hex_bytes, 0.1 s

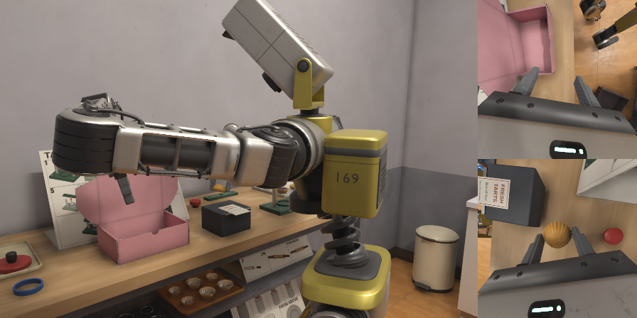R -68 333 1280, -19 90 -40, -88 2 48, 55. L -267 228 852, 14 94 32, 38 25 -89, 70. Base. Camera 434, 0 18 98, 100 0 0

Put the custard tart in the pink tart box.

8077EA7CB81D8EA88F8508F877B89A8778868255D1800800800
